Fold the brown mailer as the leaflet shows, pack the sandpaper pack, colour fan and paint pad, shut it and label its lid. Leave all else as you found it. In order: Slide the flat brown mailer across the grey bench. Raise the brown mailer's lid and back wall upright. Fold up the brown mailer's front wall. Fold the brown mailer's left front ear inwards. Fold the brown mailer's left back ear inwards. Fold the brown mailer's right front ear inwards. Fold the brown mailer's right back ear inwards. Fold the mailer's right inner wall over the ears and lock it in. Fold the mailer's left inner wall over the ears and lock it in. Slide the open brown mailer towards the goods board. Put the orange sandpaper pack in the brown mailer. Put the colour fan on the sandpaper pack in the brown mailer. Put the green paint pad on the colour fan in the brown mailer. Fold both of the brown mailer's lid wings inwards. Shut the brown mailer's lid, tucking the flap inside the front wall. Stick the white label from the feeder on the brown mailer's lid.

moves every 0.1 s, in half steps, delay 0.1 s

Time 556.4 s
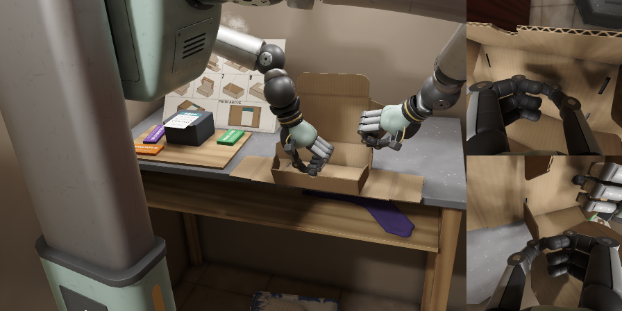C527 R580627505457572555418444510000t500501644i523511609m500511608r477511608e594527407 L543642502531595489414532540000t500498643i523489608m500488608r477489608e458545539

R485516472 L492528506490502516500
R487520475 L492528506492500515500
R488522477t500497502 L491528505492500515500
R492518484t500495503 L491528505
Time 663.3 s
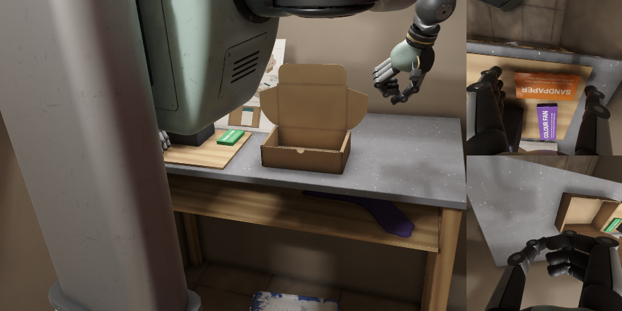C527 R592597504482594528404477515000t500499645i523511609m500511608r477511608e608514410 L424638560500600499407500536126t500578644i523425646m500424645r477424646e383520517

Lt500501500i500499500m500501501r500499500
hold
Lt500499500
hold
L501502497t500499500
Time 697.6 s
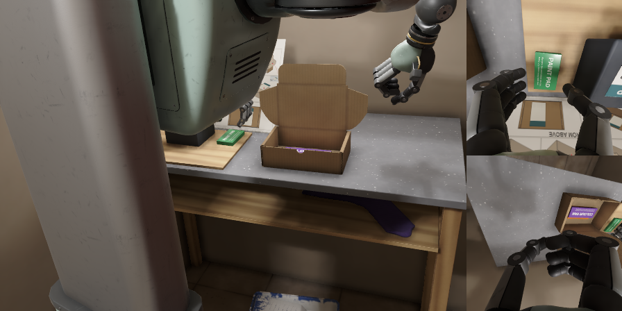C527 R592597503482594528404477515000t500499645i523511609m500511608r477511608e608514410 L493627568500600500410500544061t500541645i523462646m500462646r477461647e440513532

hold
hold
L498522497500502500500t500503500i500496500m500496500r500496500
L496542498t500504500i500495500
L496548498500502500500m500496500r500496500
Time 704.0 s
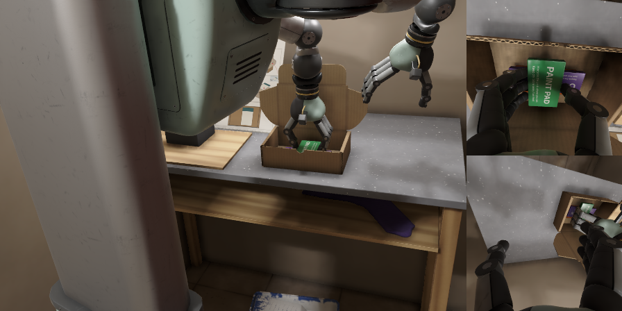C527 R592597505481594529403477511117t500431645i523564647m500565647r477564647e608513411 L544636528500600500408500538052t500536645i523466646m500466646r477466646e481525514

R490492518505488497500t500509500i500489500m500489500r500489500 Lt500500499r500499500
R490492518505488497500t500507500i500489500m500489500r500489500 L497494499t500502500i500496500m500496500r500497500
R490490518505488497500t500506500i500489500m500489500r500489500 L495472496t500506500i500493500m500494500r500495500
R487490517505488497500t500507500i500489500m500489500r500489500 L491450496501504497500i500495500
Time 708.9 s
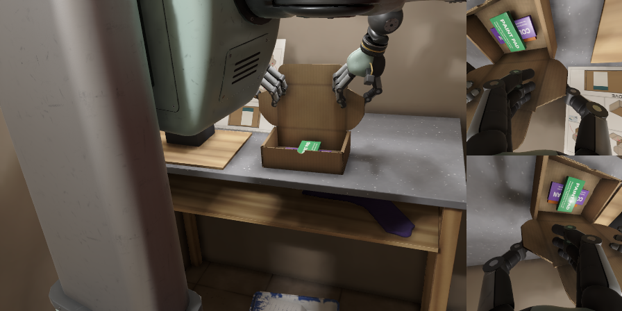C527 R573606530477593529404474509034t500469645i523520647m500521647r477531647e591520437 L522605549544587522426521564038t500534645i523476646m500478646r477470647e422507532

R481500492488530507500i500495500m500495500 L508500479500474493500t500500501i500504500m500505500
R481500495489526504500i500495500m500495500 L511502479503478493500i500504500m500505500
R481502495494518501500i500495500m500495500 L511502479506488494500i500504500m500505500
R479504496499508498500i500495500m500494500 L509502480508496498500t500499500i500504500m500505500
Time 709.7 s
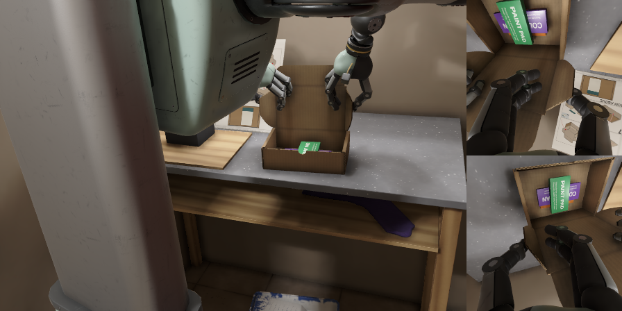C527 R566607529483595526409474533024t500467645i523509647m500508647r477529647e589522438 L525606543543583536416523549031t500538645i523485646m500490647r477471647e427510533

R493500500502500499500t500504499i500499499m500499499r500498500 Lt500499500i500504500m500505500
Rt500510498i500497498m500497498r500494499 Lt500499500i500504500m500504500
Rt500516496i500496497m500495497r500492498 Lt500499500i500504500
Rt500516495i500495497m500495497r500492498 Li500504500
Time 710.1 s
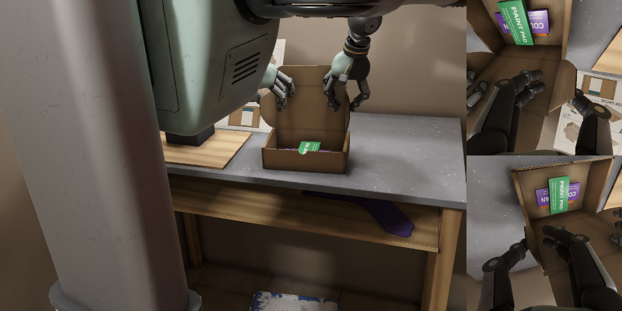C527 R566607529484595527409475533018t500469645i523505646m500505646r477527646e589522438 L526606542543583536416522549028t500541645i523489646m500495647r477471647e429510533

Rt500515496i500494498m500494498r500493499 Lt500499500i500504500
Rt500511497i500495499m500495499r500495499 Lt500499500i500504500
Rt500509498r500496500 Lt500498500i500499500m500501500r500501500
Rt500508498i500496500m500496500r500496500 Lt500491499i500501499m500504498r500504499
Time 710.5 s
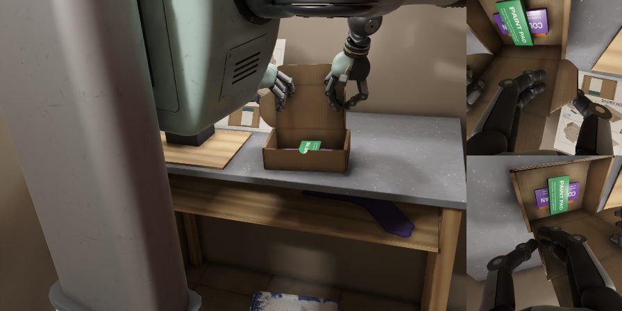C527 R566607529483595527409475533000t500481642i523499643m500499644r477519645e589522438 L526606542543583536416522549029t500542645i523494646m500495647r477471647e429510533

Rt500508498m500495499 Lt500485498i500504498m500506497r500507499
Rt500508498i500496500m500494498r500497500 Lt500482497i500506497m500507496r500508498
Rt500509498i500496499m500493498r500497500 Li500506498m500506498r500508499
Rt500510497 Lt500486498i500506499m500506499r500508499
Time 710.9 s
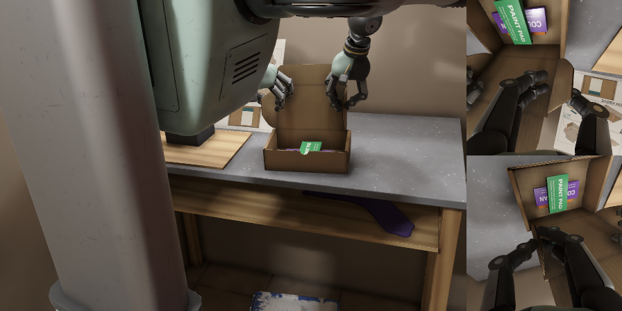C527 R566607529483595527409475533000t500481643i523498644m500498645r477516645e589522438 L526606542543583536416522549014t500534644i523497644m500501643r477476646e429510533

Rt500511496i500495498r500497499 Lt500488498i500505499m500505500r500507499
Rt500512496 Lt500489498i500505500r500507499
Lt500489498i500505500r500506499
Lt500490497i500505499r500506499
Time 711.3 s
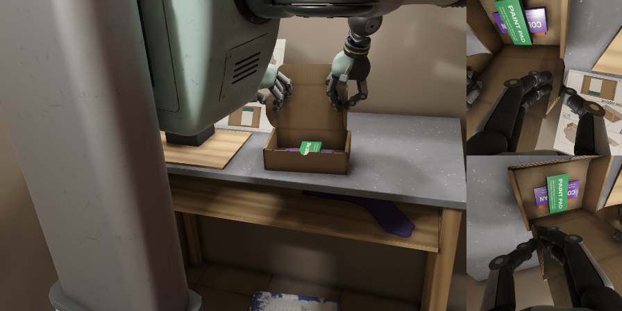C527 R566607529484595527409475533000t500481643i523497645m500497646r477513644e589522438 L526606542543583536416522549002t500527643i523503644m500507643r477482645e429511533

Lt500490497i500504499r500506499
Rm500494496r500499500 Lt500490497
Lm500502499
Lr500503500
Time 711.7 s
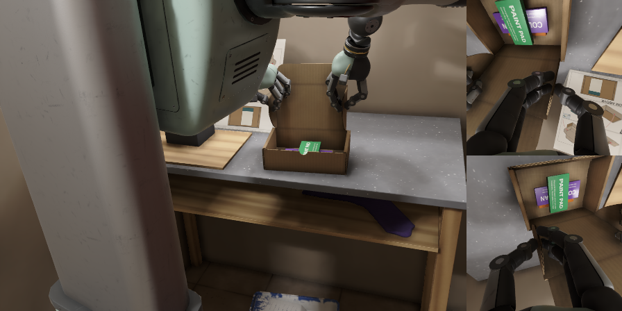C527 R566607529483595527409475533000t500482643i523497645m500498646r477512644e589522438 L526606542543583536416522549000t500524643i523507643m500506644r477486645e429511533

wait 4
Lm500503498
hold
hold
R494498494503500498500 L504496495502496499500t500491498
R493500492506500499500 L505498492504490500500
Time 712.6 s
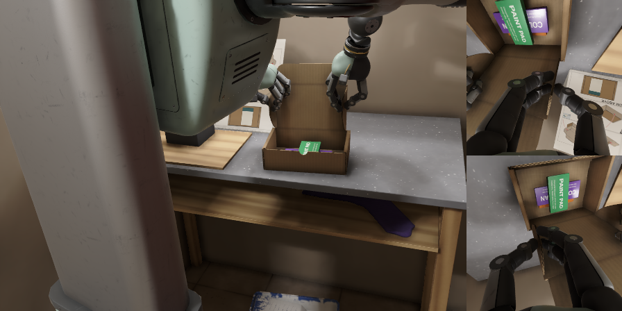C527 R566607529483595527409475533000t500482643i523497645m500498645r477512644e589522438 L526606542543583536416522549000t500524643i523507643m500506643r477486645e429511533

R495502491506500499500 L506500490506486499500
R497504490508502498500 L507500491508482498500i500502499
R494506490508502498500 L507502491510482497500t500490497
R493506488509502499500 L507502491510482497500
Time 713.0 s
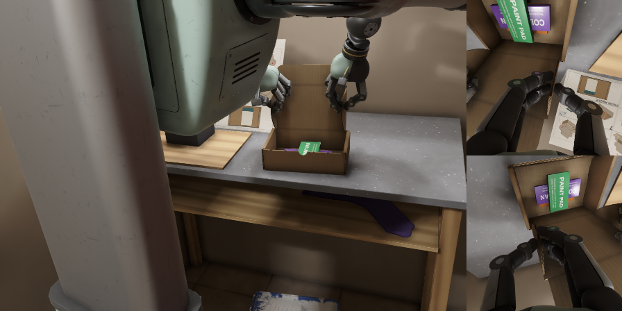C527 R565607528486594532409475533000t500482643i523497645m500498645r477512644e592524435 L526607541540581544412521542000t500524644i523506643m500506644r477487645e433512533

R494504490508502498500 L505500492507484496500
R495502491506500499500 L504498495505486497500
L502498496
hold
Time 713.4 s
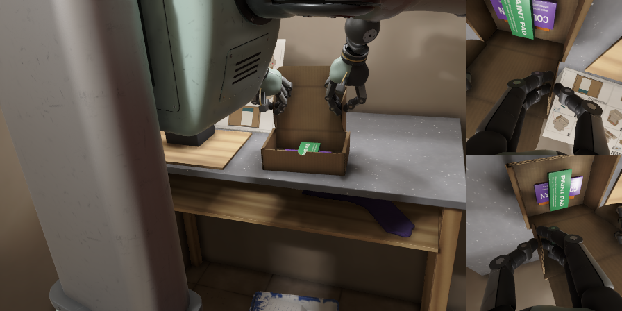C527 R565608527487592537409474533000t500482643i523497645m500498645r477512644e595526431 L527607540537577552408522532000t500523644i523506644m500506644r477488645e439515532

L502498499
hold
R495502496502500499500
R494504494504502500500 L501500495503500498500
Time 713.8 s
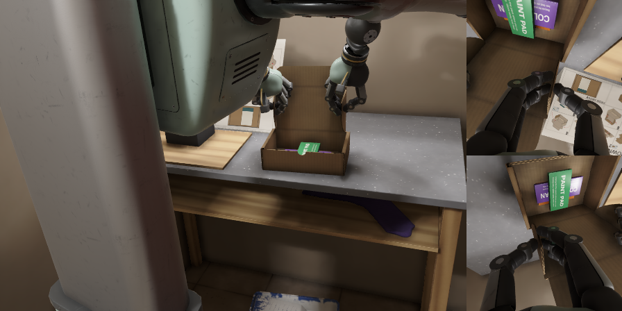C527 R565608527487592537409474533000t500482643i523497645m500498645r477512644e595526431 L527608540536577553408522532000t500523644i523506644m500506644r477488645e440516532

R494506490508502498500 L499502491508500498500e512502497
R492508486511504496500 L497504488512500497500
R492508486516504495500m500492496 L497506488516500495500
R491510485519504496500 L497508483518500494500
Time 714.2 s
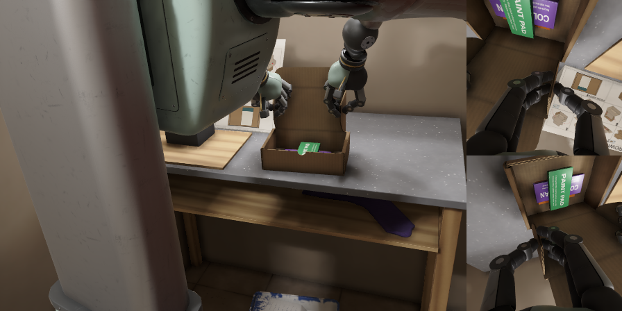C527 R564609526491589544410474534000t500482643i523497645m500498645r477512644e597528427 L526608538538572558408522533000t500523644i523506644m500506644r477488645e441516532

R490512483520502495500 L497510483518500494500i500504498m500504498
R490514483521500492500 L497512483519500493500
R490516480521500492500 L496514481521500492500
R491518482522500494500 L497514483522500494500
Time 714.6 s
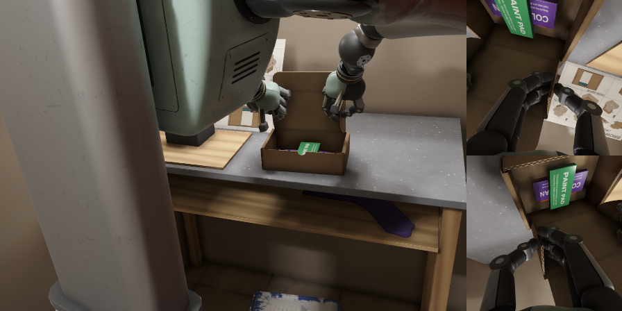C527 R563611523496582557409474532000t500482643i523497645m500498645r477512644e601532419 L525610535541561568409522536000t500523644i523506644m500506644r477488644e444520531

R491520482524498493500 L495514484524500493500
R491520482523498491500 L495514484523500491500
R491520482523498491500 L496514486523502491500
R492520484522498494500e503520470 L497512488521502492500r500499501
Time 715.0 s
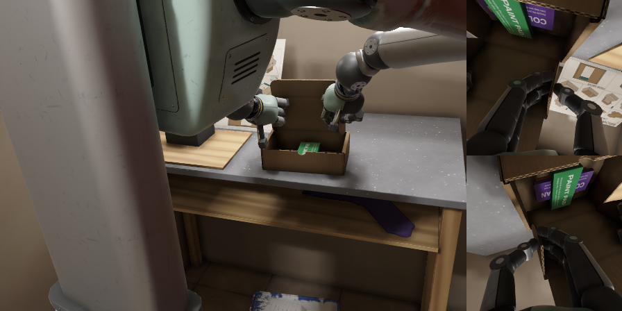C527 R561614519500572569408474528000t500482643i523497645m500498645r477512644e603538409 L524613532545546577410521539000t500523644i523506644m500506644r477488644e452523529

R492520486522500494500e500520477 L497512488520500495500
R493520488519500493500e496524481 L498512489519500496500
R491518489515498494500e494526485 L499510491516500495500
R494516490513498495500 L500508493513500495500
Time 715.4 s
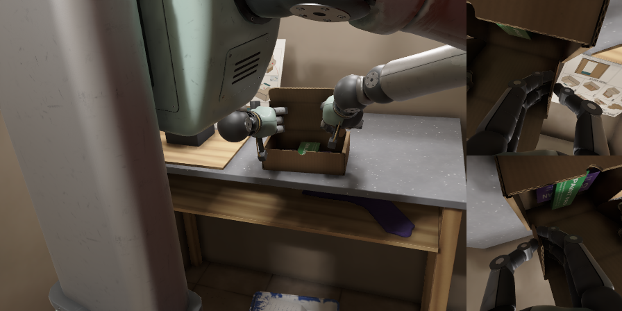C527 R561617517504561579407474524000t500482643i523497645m500498645r477512644e604542404 L523616530547533582412519543000t500523644i523506644m500506644r477489645e461527525

R495514491511498496500 L501506495511500496500
R496510493 L501502497
R495508496502500499500
hold
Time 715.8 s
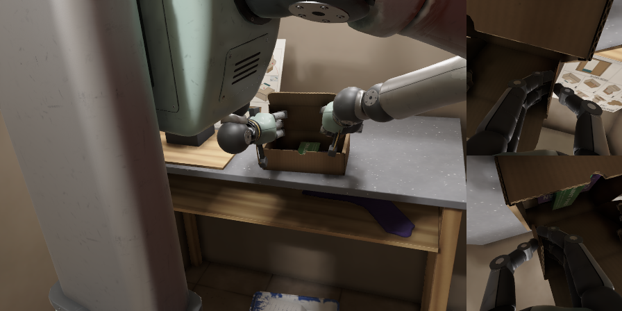C527 R561618516505556583406475522000t500482643i523497645m500498645r477512644e603545401 L523617529547526584412519544000t500523644i523506644m500506644r477489645e465531522

hold
hold
Re501484518
Re505466532
Re505458539
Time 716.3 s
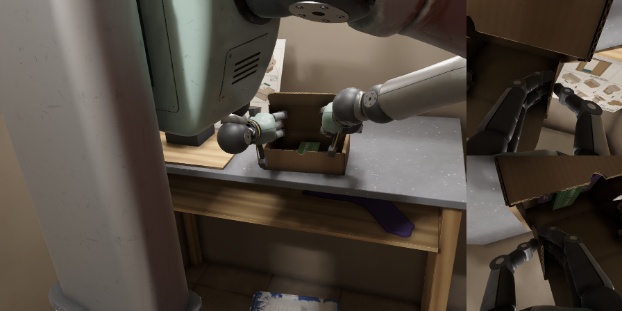C527 R560618516505556583406475523000t500482643i523497645m500498645r477512644e603544403 L523617529547526584412519544000t500523644i523506644m500506644r477489645e465531522

Re501458541
Re499460540
Re497460541
R499504498e496470533 Li500505497m500505497r500498501
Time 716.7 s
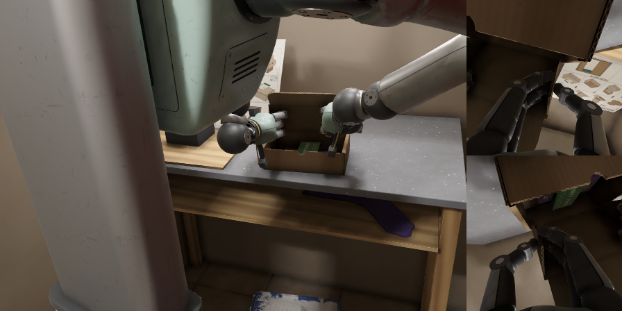C527 R560618516505556583406475523000t500482643i523497645m500498645r477512644e604535410 L523617529547526584412519544000t500523644i523506644m500506644r477489645e465531522

hold
hold
Rt500509497
R498504497498500497500t500504499i500498499m500496498 L503498501501502502500
